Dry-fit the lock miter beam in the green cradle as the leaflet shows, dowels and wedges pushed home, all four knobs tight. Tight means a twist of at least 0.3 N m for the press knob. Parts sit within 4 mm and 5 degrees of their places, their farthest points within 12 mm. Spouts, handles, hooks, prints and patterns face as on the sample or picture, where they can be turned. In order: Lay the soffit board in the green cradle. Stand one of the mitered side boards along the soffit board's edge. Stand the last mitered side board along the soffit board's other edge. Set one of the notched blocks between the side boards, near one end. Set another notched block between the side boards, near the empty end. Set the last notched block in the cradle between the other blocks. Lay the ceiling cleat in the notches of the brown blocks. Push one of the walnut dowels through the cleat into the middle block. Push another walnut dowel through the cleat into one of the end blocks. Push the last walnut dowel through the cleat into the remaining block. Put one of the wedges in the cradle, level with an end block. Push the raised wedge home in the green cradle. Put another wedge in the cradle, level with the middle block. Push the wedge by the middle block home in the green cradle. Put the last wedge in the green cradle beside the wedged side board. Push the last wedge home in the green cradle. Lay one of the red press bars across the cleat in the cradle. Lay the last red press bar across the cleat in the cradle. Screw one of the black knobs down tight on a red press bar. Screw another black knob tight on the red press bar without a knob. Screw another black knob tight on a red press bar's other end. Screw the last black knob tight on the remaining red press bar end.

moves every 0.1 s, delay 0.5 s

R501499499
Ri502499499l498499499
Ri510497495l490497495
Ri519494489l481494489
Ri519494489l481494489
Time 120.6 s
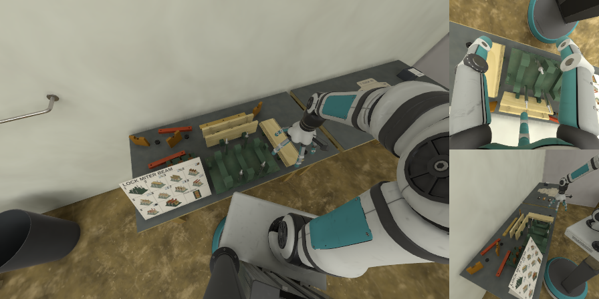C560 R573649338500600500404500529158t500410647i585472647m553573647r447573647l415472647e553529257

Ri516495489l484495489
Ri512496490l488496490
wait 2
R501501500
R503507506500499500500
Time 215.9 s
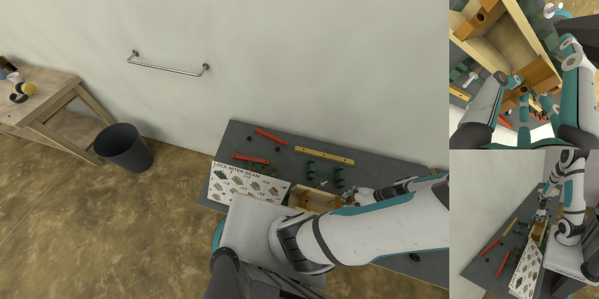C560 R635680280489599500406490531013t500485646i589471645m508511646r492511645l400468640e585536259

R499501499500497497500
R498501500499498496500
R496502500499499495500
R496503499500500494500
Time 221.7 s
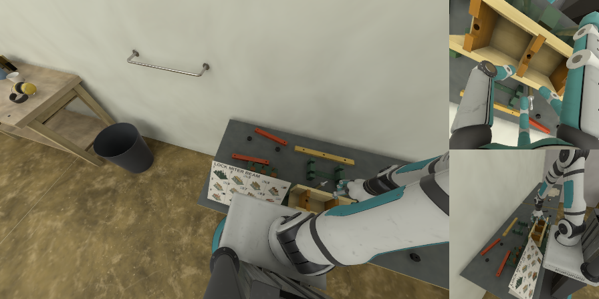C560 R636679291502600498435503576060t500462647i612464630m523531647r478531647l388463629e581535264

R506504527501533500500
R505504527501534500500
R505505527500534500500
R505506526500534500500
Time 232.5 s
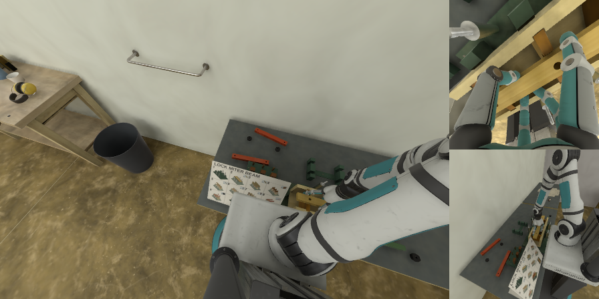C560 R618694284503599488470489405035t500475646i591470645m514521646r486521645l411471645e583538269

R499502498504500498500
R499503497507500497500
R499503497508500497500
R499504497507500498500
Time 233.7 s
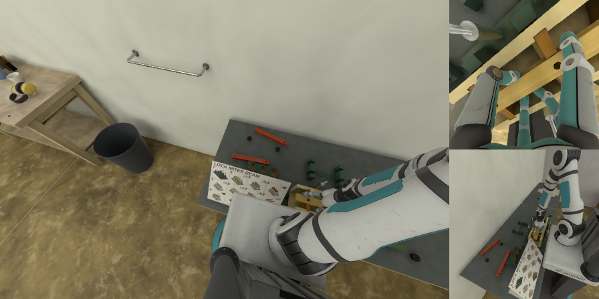C560 R618698284507600499470501405035t500475646i591470645m515521646r486521645l411471645e586539268

Rt500531479m499474487r498476490
hold
hold
R500500500500500500500t500525486m496481491r501482493
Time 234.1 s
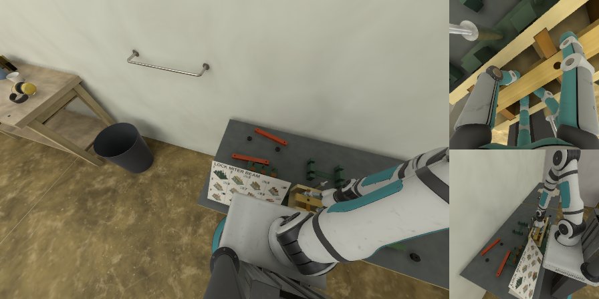C560 R618698284507600499470501405035t500475646i591470645m515521646r486521645l411471645e586539268

Rt500509496m499493497r500494498
Rt500499500m501500500r499500500
R500500499m501500500r499500500
Rm501500500r499500500
Rt500500499m501500500r499500500
Rt500498500m503502500r497502500
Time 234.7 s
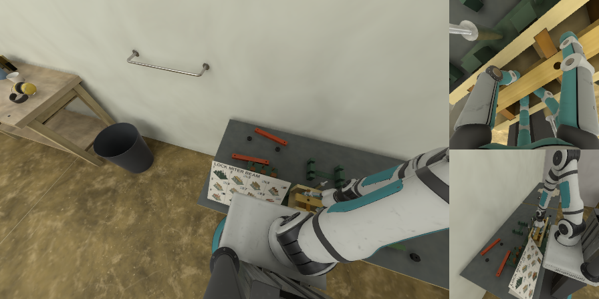C560 R618698284507600499470501405035t500474646i591470645m514521646r486521645l411471645e586539268

Rt500494500i507498496m505505500r495505500l495498497
Rt500493500i512496492m506506500r493507501l484495490
Rt500495500i513496492m503504500r496504501
R500498499t500499500i512496491r497504501l486496491
R500490499i511497491l489497492
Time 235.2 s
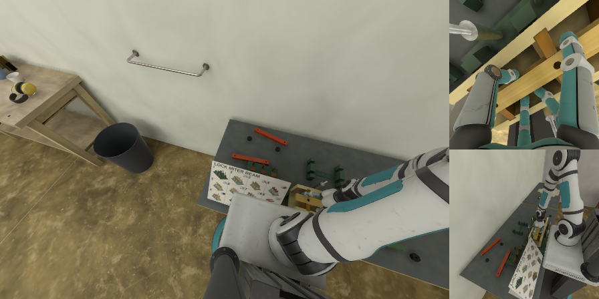C560 R618698284507600499470501405039t500472646i591470645m515523646r485523646l411471645e586539268

R500480500i505499495l492498493
R500471500i504499497r500500501l495498495
R501468500r501499500
R502472501
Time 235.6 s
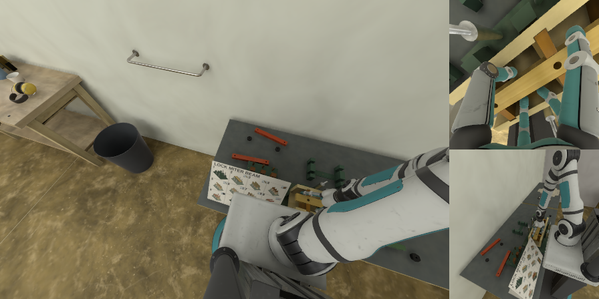C560 R618698284507600499470501405053t500465646i603466637m520528646r480527646l397466637e586539268

R502481501i504499497
R502490501i504499496
Ri504499496
Ri503499497
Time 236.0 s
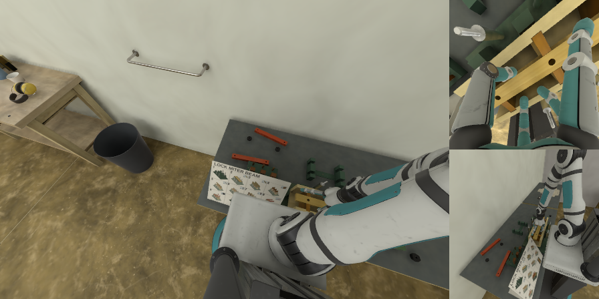C560 R618689284507600499470502405054t500466646i607465635m520528646r479529647l389464630e575533262

hold
hold
hold
hold
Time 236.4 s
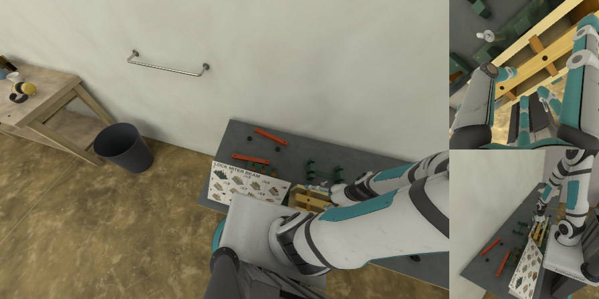C560 R619682284507600499470502405053t500466646i610464632m520528646r480528646l388463629e571531259

R500501500
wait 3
Rt500497501i499500501m501502501r499502501l501500501
Rt500484504i493502506m509513504r491512504l507502506
Rt500464505i483505513m521529505r479529505l517506513
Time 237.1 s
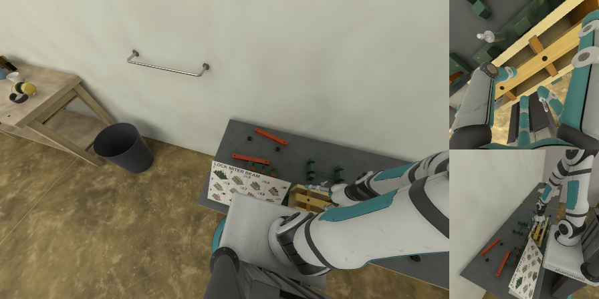C560 R619682284507600499470501405053t500466646i613464629m520528646r480528646l388463629e571532259

Rt500454501i476508516m529539501r472538501l523508516
Rt500460496i479507512m525534496r475534496l521507512
Rt500476495
Rt500489497l507502503
hold
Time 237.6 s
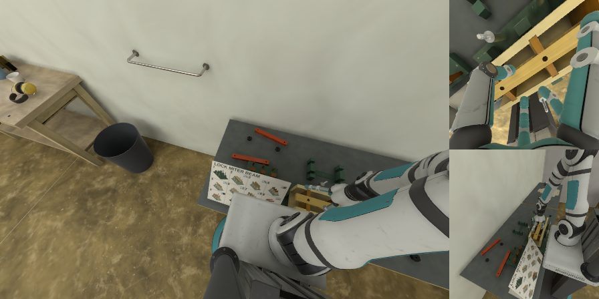C560 R619682284507600499470501405080t500451651i607465634m528539650r472539651l393465634e571532259

Ri499500501
hold
R499495501500499500500t500505500i495501501m497497500r502497500l504501500
R497487504500498500500t500508500i492503500m495494500r504494500l507502500
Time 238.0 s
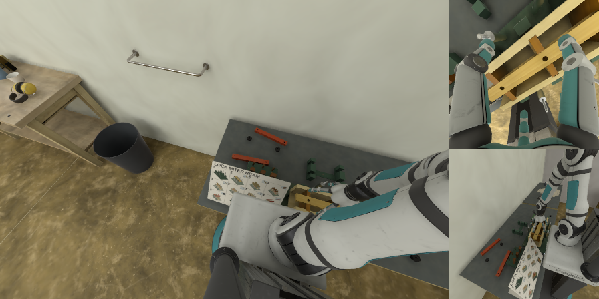C560 R619682284507600499470501405158t500411647i587472646m552571647r448571647l414472646e571532259

R493484512500496500500t500511499i490503500m494492500r506492500l509503500
R488487522500492501500t500510499i490503499m494491500r506492500l510503500
R484494529500488501500t500508500i490503500m494491500r506492500l510504500
R483501532500486501500t500506500i490503500m493491500r506491500l510504500
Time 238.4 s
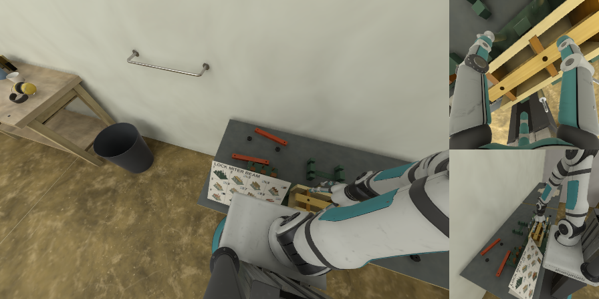C560 R619682285507600499470501405158t500411647i585472647m552572646r448572647l415472647e570531259

R483506532500485501500t500505500i490504500m493491500r506491500l510504500
R483509531501485501500t500505500i489504500m493490500r506491500l510503500
R482510530501486501500t500506500i489504500m493490500r507491500l511503500
R482511529501486501500t500508500i489503500m493490500r507491500l511503500
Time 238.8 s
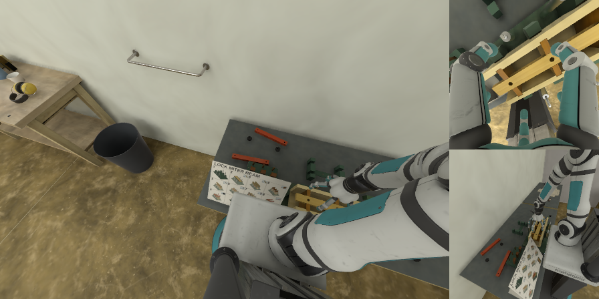C560 R614677293506600500481501402137t500424647i572476647m545561647r455562647l427476647e565530258

R481511528500485502500t500509500i489503500m493490500r507491500l511503500
R479511528500485502500t500509500i489503500m493490500r507491500l511504500
R478510527500485501500t500509500i489504500m493490500r507491500l511504500
R476510525501486501500t500509500i489504500m493490500r507490500l511504500
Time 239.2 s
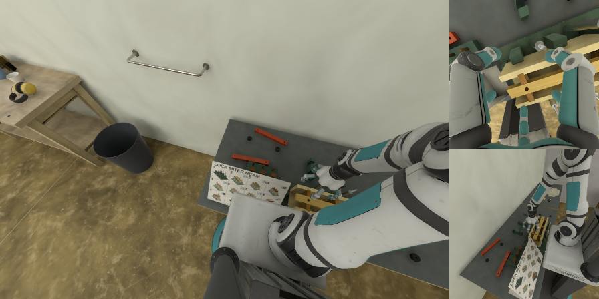C560 R607680307505600501503501400115t500430647i560481647m536550647r462552647l439480647e567532265

R475511523501486501500t500509500i488504500m493490500r507490500l511504500
R474511522500485501500t500510500i488504500m493490500r507490500l512504500
R473510521500485501500t500510500i488504500m493490500r507490500l512504500
R472510519500486501500t500511500i488504500m493490500r507490500l512504500
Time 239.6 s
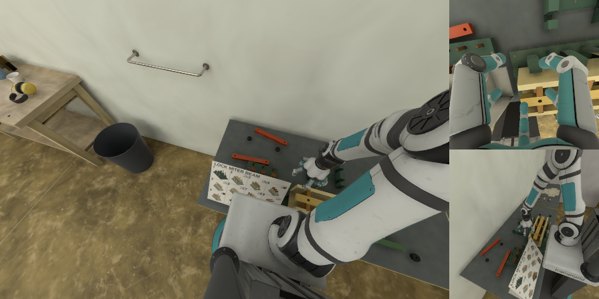C560 R596686320504600501528500404087t500442647i547485647m528538647r471540647l453485647e568535275

R471511518500486501500t500511500i488504500m493490500r507490500l512504500
R470511517500485501500t500512500i488504500m493491500r508490500l512504500
R470511516500485501500t500512499i494502499m496495499r504495499l506502499
R471512516500485501500t500512499i495502499m497497499r504495499l506502499
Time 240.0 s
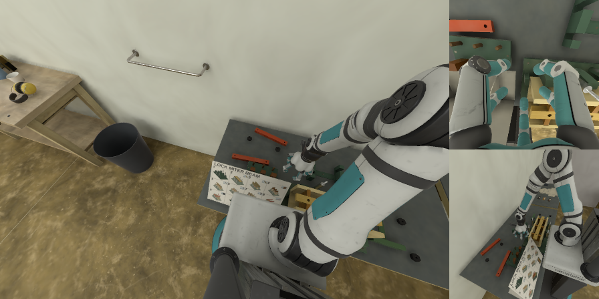C560 R586690329502600501545500411064t500452647i535489647m521528647r478530647l464489647e566538283

R472515515500486501500t500511500
R473517514500486501500t500503499i496501498m498497498r503496498l505501498
R476521512500487501500t500510495i482506491m489485491r511484491l518506491
R480525509500490501500t500501500i499500500m500500501r500499500l501500500
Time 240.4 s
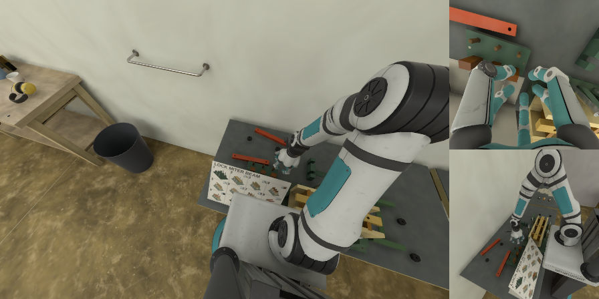C560 R574695337502600501563499423038t500466647i522493647m513518647r486520647l477493647e561541292

R487525506500494501500t500502501i503499502
R495521502500497501500t500499503
R500513500t500500501i501500501m501501501r500501501l499500501
Rt500510494i485505491m490487490r510487491l515505491
